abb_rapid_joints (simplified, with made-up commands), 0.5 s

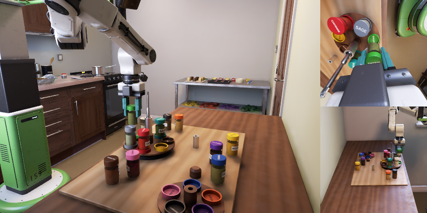R joints 51 104 -116 137 -99 62 -9, 580 30 155, 0 0 -100, -100 -8 0, 41. Torso joints 482. Base. Camera 1016 -684 386, -39 89 -24, 92 40 -1
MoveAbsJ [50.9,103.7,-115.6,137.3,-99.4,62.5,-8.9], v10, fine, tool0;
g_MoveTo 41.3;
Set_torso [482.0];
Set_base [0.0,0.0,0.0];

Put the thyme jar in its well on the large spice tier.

MoveAbsJ [49.7,99.7,-120.4,135.7,-105.6,62.0,-7.3], v80, fine, tool0;
g_MoveTo 31.4;
Set_base [0.0,-0.1,0.0];
